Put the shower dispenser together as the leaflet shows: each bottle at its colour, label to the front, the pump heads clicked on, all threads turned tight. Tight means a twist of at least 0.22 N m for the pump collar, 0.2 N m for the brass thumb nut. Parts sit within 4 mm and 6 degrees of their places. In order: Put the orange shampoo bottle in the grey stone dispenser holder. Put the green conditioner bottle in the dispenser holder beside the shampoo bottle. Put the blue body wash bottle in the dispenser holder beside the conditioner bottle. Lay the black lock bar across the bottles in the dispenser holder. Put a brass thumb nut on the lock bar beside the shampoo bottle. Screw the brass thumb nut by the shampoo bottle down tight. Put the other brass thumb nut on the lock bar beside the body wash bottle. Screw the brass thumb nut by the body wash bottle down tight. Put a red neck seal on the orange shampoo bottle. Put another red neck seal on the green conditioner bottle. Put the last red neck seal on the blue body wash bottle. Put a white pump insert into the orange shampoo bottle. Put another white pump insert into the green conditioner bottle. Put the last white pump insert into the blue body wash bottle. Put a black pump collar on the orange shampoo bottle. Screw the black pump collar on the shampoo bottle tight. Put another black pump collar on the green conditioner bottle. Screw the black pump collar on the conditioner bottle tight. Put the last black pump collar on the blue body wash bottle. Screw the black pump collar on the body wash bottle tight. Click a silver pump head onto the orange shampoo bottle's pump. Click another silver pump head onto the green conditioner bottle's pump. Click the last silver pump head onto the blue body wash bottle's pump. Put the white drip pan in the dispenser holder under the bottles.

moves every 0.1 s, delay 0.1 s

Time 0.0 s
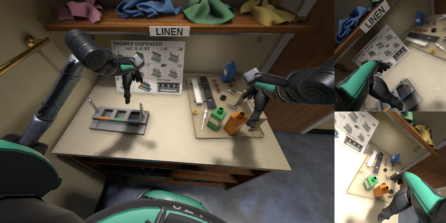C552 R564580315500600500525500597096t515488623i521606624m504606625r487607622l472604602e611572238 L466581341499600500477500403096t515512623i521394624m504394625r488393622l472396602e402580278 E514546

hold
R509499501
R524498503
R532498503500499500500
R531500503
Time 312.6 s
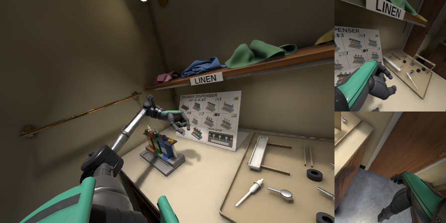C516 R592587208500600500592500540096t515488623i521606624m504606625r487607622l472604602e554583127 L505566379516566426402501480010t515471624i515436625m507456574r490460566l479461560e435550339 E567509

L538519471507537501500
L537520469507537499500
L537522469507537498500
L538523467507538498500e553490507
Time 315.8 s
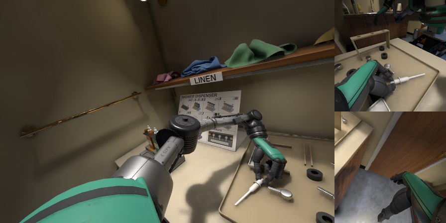C516 R592587208500600500592500540096t515488623i521606624m504606625r487607622l472604602e554583127 L553605338449582475457500590000t515464625i516444626m507456575r490460566l479461560e499546339 E567509

Lt501495499i501505498m500500499r500500499l500499499
Lt501492497i501508496m500500497r500500497l501500497
Lt501491497l501499497
L500500500t501490497i502509497m500500497r500500497
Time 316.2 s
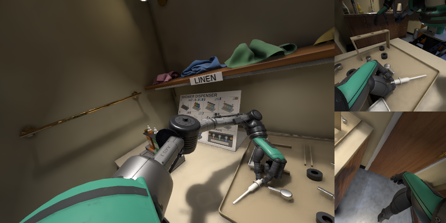C516 R592587208500600500592500540096t515488623i521606624m504606625r487607622l472604602e554583127 L553605338449582475457500590000t515463624i516445625m507456572r490460563l479461557e499546339 E567509

Lm500500497r500500497l501500498
Lm500500497l500500498
Lm500500497r500500497l500500498
hold
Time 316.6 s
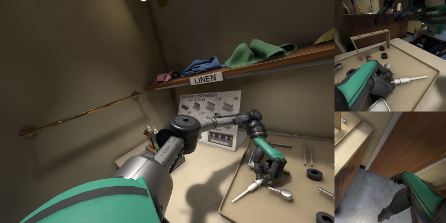C516 R592587208500600500592500540096t515488623i521606624m504606625r487607622l472604602e554583127 L553605338449582475457500590000t515463624i517445626m507456568r490460560l479460555e499546339 E567509

L499494499m500500497r500499497l500499498
L497483497501500499500
L492472494502500497500m500500497r500499498l500499498
L484467487503500494500
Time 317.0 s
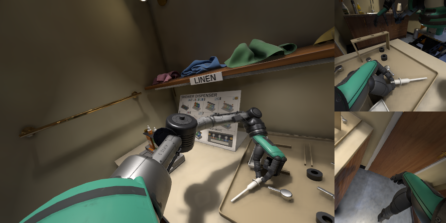C516 R592587208500600500592500540096t515488623i521606624m504606625r487607622l472604602e554583127 L552599337450583477457500590000t515463624i517445626m507456565r490459558l478459552e494542341 E567509

L473464488505499490500m500499498r500499499l500499499
L461463498506499487500t502490497i501510497m500499498l500499499
L453462513507498484500t502489496i501511496r499499499
L448464525509498481500t502488496i501512496r499499499
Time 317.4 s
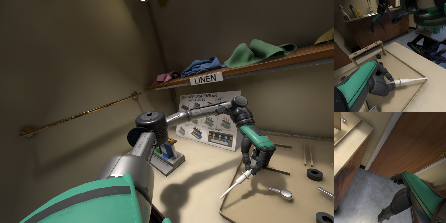C516 R592587208500600500592500540096t515488623i521606624m504606625r487607622l472604602e554583127 L539585337466592483456500590000t515463624i517446626m507455563r490458557l478458551e469538346 E567509

L447465531510498479500
L447466533511499478500r500499499
L447467534512499477500
L447467534513498476500e447526478
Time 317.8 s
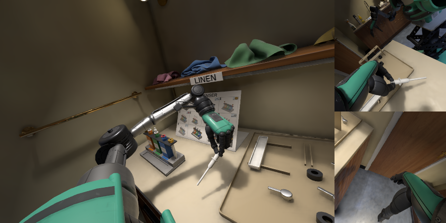C516 R592587208500600500592500540096t515488623i521606624m504606625r487607622l472604602e554583127 L517570351501600500453500589000t515462624i516446626m507455563r490457556l478458551e440544342 E567509

L447467534513498476500e456529477
L447468534513498476500e466529478
L448468534513499477500e472522479
L448468534513499477500e478514482
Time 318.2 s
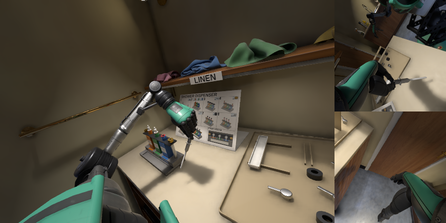C516 R592586208500600500592500540096t515488623i521606624m504606625r487607622l472604602e554583127 L500558364530594516451501587000t515462624i516446626m507455563r490457556l478458551e425555332 E567509

L450466534513499478500e482506485
L453463535512498479500e487498490
L459461536511498481500e494489498
L465457537510499483500e503484506
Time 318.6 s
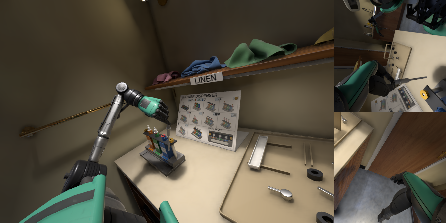C516 R592586208500600500592500540096t515488623i521606624m504606625r487607622l472604602e554583127 L480541380558575533449501586000t515462624i516446626m507455563r490457556l478458551e419555328 E567509

L472460537509499487500e511479512
Re500500500 L479469536507499490500
L486484533504500494500e518482513
L492503526502500498500
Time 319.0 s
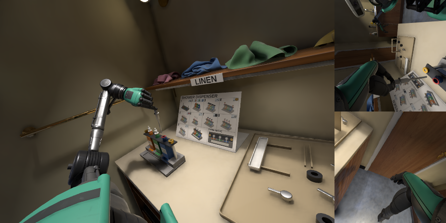C516 R592587208500600500592500540096t515488623i521606624m504606625r487607622l472604602e554583127 L473531393566565538449501586000t515462624i516446626m507455563r490457556l478458551e426549334 E567509

L497509518
Lt502490497i502510496
Lt502493498i501507497
Lt502495498i501505498m500501502r500500502l501501501
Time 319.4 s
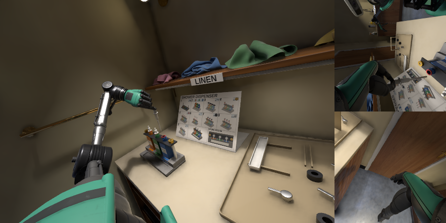C516 R592587208500600500592500540096t515488623i521606624m504606625r487607622l472604602e554583127 L473534397566564539449500586000t516463624i516446626m507455563r490457556l478458551e427547335 E567509

Lm500501503r500501502l501501502
L500501501t501494498r500501503
L501505500497500499500m500500502l500500502
L502510499494500499500
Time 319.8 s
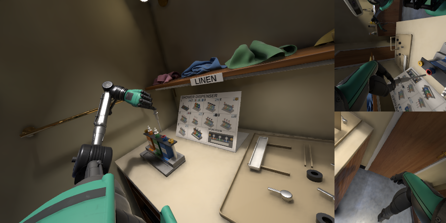C516 R592587208500600500592500540096t515488623i521606624m504606625r487607622l472604602e554583127 L473535397566565538449501586000t516463624i516445626m507456566r490458559l479459553e427547335 E567509

L502517499495500499500
L501522500
L500525500
L500525500
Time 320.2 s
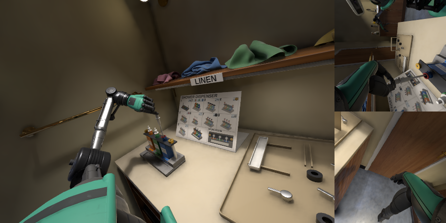C516 R592587208500600500592500540096t515488623i521606624m504606625r487607622l472604602e554583127 L473543397567566536449505586000t516463624i516445626m507456566r490458559l478459554e423550332 E567509

L500525500
L500524500
L500522500
L500518500
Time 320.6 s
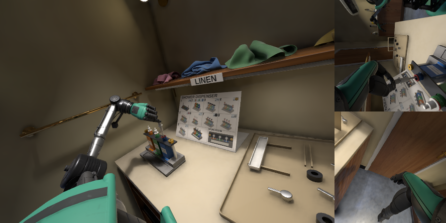C516 R592587208500600500592500540096t515488623i521606624m504606625r487607622l472604602e554583127 L473553397567566536449505586000t516463624i516445626m507456566r490458559l478459554e420553329 E567509

L499511500
hold
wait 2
L500500500
L500501500499500499500t500494499i501506498m500500501
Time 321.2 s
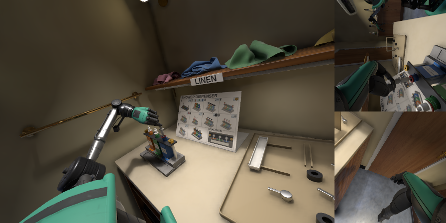C516 R592587208500600500592500540096t515488623i521606624m504606625r487607622l472604602e554583127 L473556397567566536449505586000t516463624i516445626m507456566r490458559l478459554e419554328 E567509

L499502500
L499504500
L500505500
L500506500
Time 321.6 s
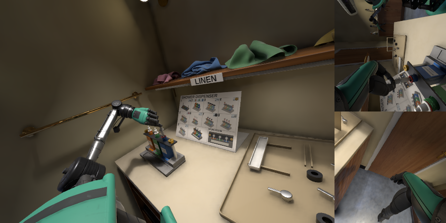C516 R592587208500600500592500540096t515488623i521606624m504606625r487607622l472604602e554583127 L473557397567565535449507586000t516463625i517445626m507456567r490458559l478459554e419555328 E567509

L500506500
L500506500
L500505500
L500505500
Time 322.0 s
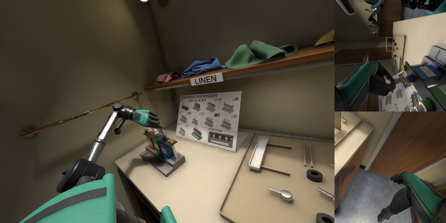C516 R592587208500600500592500540096t515488623i521606624m504606625r487607622l472604602e554583127 L473560397567565535449507586000t516463625i517445626m507456567r490458559l478459554e418555328 E567509

L500506500
L500506500
L499506500
L499506499
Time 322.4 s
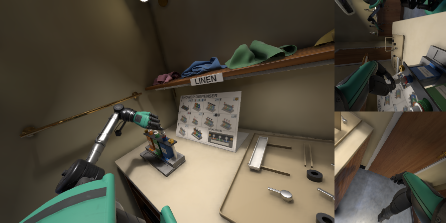C516 R592587208500600500592500540096t515488623i521606624m504606625r487607622l472604602e554583127 L473562397567565535449507586000t516463625i517445626m507456567r490458559l478459554e418556327 E567509

L500506499
L500506500
L500505500
L500504500
